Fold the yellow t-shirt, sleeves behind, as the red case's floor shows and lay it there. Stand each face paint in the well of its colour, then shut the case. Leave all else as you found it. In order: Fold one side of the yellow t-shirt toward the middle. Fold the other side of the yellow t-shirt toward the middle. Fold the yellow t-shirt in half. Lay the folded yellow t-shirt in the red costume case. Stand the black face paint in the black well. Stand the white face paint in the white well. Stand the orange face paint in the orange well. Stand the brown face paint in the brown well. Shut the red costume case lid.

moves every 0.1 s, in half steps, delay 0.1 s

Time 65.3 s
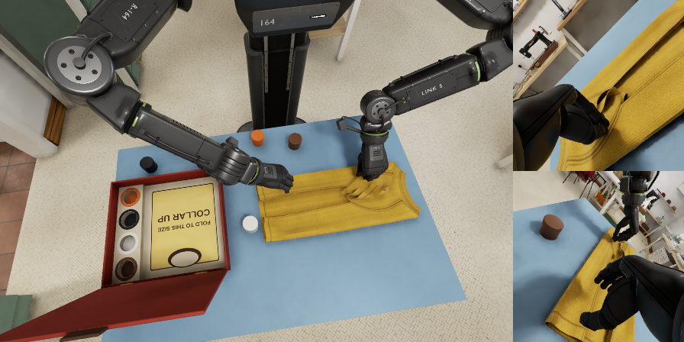C567 R504665315500600500599500513047t513510604i518569605m503569605r489569602l476571591e424580332 L566673322500600500486500599000t511466604i518459605m503459605r490458602l477456592e628594365

L502508470
L505502464i500499500
L507498458500500500500t502484493i499507496m501504498r500504500l500504500
L505498456t504473486i498514493m501507496e490488481
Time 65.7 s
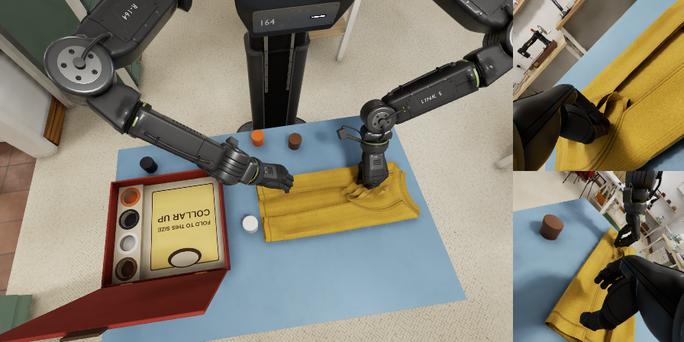C567 R504665315500600500599500513047t513510604i518569605m503569605r489569602l476571591e424580332 L566675317500600500487500599000t511466604i519459605m503459605r490458602l477456592e626595363

L505498454t505468482i497517491m501508496
L505498456t506471483m501508495
L505498456m502509495
L505498458
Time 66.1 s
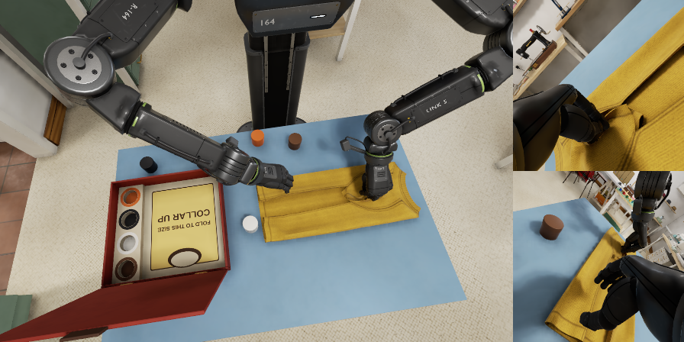C567 R504665315500600500599500513047t513510604i518569605m503569605r489569602l476571591e424580332 L567675308500600500487500599000t510458602i517462604m502459605r490462602l477460592e624594361

L505498458t507475485
L505498458
L504496460
L504494460i498515491e484492480
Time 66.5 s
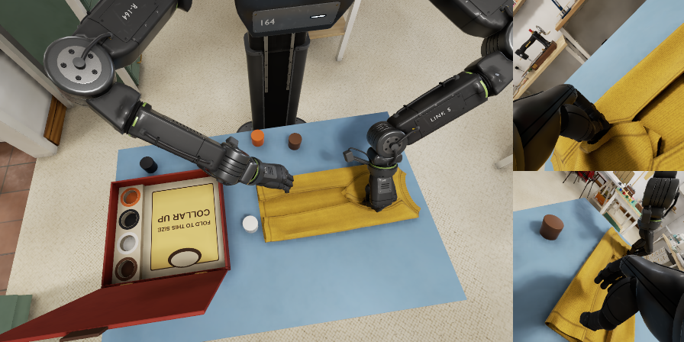C567 R504665315500600500599500513047t513510604i518569605m503569605r489569602l476571591e424580332 L568675301500600500487500599000t510457602i517462604m501459605r490462602l477460592e622594358

L504490462e486488481
L505486464
L504480470i498515492
L503476478
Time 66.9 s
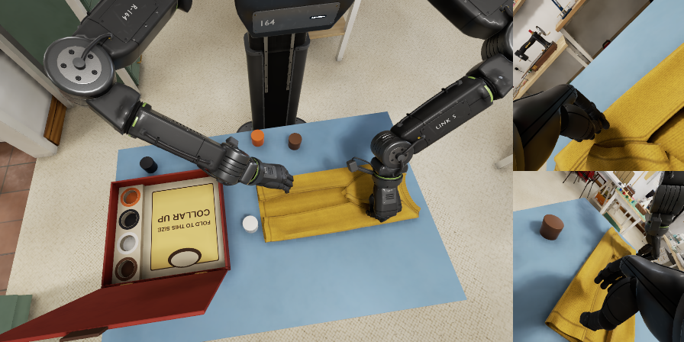C567 R504665315500600500599500513047t513510604i518569605m503569605r489569602l476571591e424580332 L569673294500600500487500599000t511456601i518463604m501459605r490462602l477460592e620592355

L501476486
L502474492t504490495i499507496m502505497r500496500l500496500
L501472494t503498499i500503498m502503498
L501472496t502501501i501501500m502502499l500497500
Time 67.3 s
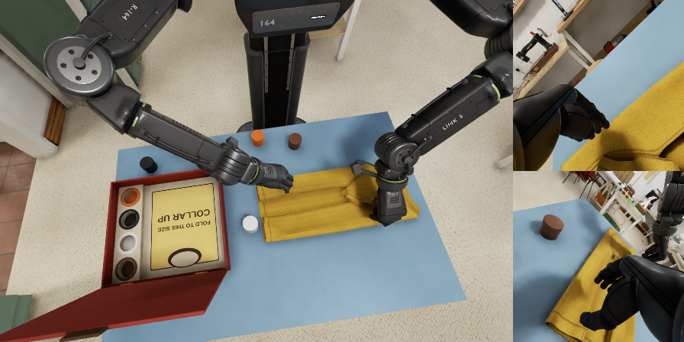C567 R504665315500600500599500513047t513510604i518569605m503569605r489569602l476571591e424580332 L569669291500600500487500599000t511455601i518461604m502458605r490460602l477458592e620590354

L500472498t501506502i501499501m501502499
L500472500t500505501m501502499
L500474500t499507501i500499500m501501499
L500482502t499505501
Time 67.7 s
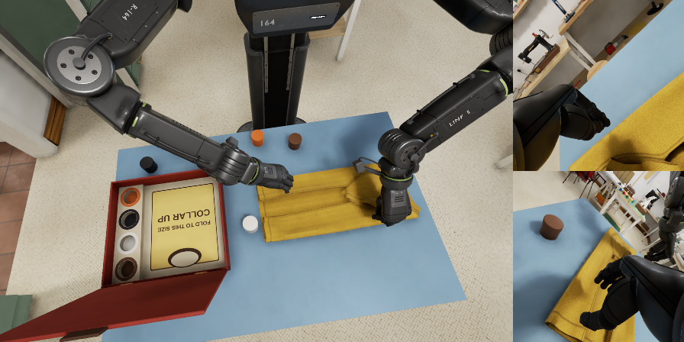C567 R504665315500600500599500513047t513510604i518569605m503569605r489569602l476571591e424580332 L569664290500600500487500599000t512457601i520460605m503458605r490458602l477456592e621587355

Lt499503501i501500500m500501499
hold
Lt498503501i501498501
hold
L500498502500502500500i501498501m500501500
R500500502 L494498501500506500500t497511502i502494502m500494501r499494501l499494501
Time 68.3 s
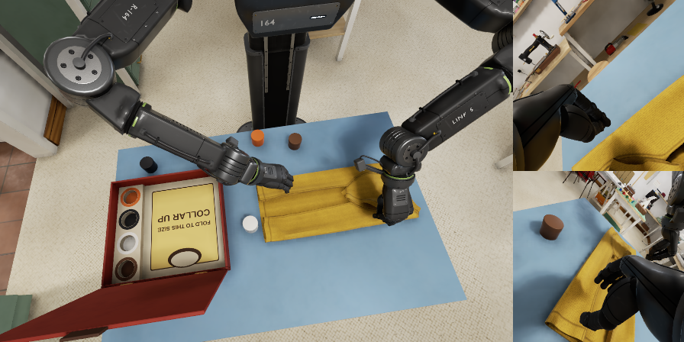C567 R504665315500600500599500513047t513510604i518569605m503569605r489569602l476571591e424580332 L569663290500600500487500599000t512458601i520460605m503458605r490458602l477456592e621586355

L486496499500512500500t497524503i502482504m500486502r499485501l498484502e493492493
R500502502 L480494500500516500500t497530502i502473503m500478501r500476500l499478501e492490490
L476494499500520500500t499526501i499477501m501479500l501479499
R500502502 L474494499500522500500t501515500i499489499m501487499r501489499
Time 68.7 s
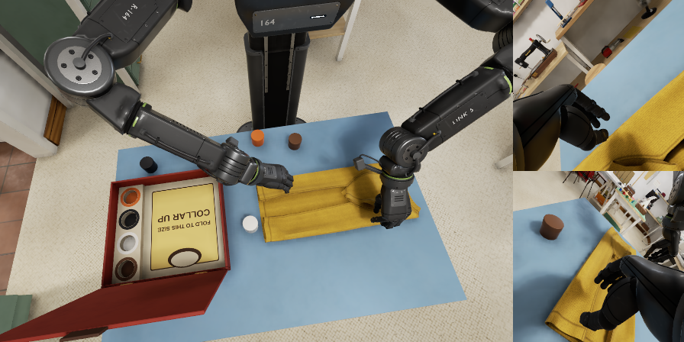C567 R504666315500600500599500513047t513510604i518569605m503569605r489569602l476571591e424580332 L567662290500600500492500600018t509476604i522445608m503446607r489444603l475443594e621585354

R499502504 L472494498500524500500i498496498m500493499r500494499
L470494498500526500500t502502500i498495497m500497499
R499502504 L467494499500528500500i498495498
R500502502 L465494499500530500500
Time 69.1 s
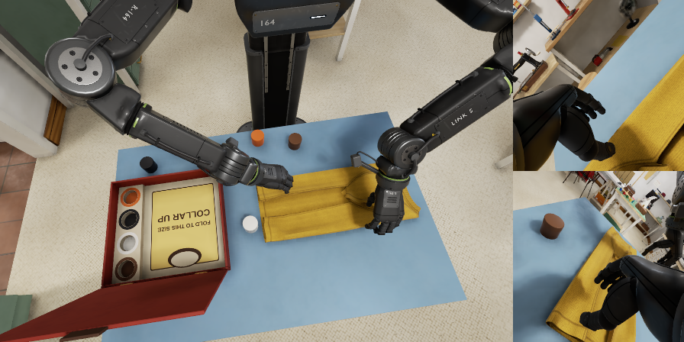C567 R503666315500600500599500513047t513510604i518569605m503569605r489569602l476571591e424581332 L562662289500600500506500600045t510491604i520435607m503432605r489432602l477430592e619584353

R500504502 L462494498500530500500t501500501
L460494498500532500500i499500500
R500504502 L460496498500534500500e479486481
L458496497500536500500t501499500i499501499e476482479
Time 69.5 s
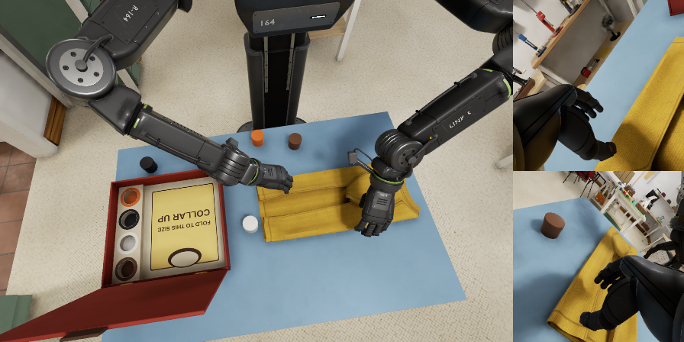C567 R503667315500600500599500513047t513510604i518569605m503569605r489569602l476571591e424581332 L556661289500600500524500597047t511491604i519431606m503431605r489431602l477430592e617583351

R500504502 L456496497500536502500t501499500e474484478
L455496499500536502500e468484475
R499502504 L453496498500536502500
R499502504 L453498498500538500500
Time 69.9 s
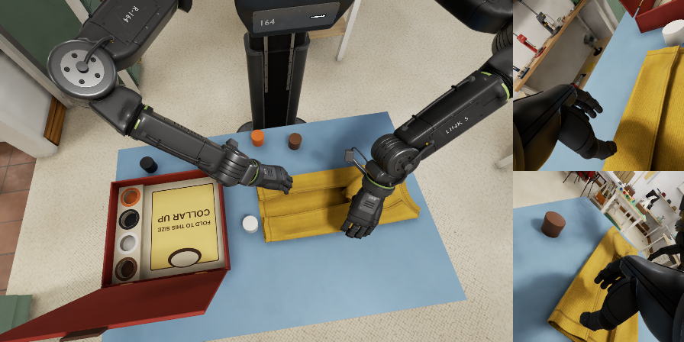C567 R503668315500600500599500513047t513510604i518569605m503569605r489569602l476571591e424582332 L549661288500600500544500590046t512490604i518432605m503431605r489431602l477430592e613580347

R499504504 L451498498500538500500
R500504502 L451498498500538500500
R500504502 L451498498500538500500e456490475
R502504502 L451498498498538500500e463504480
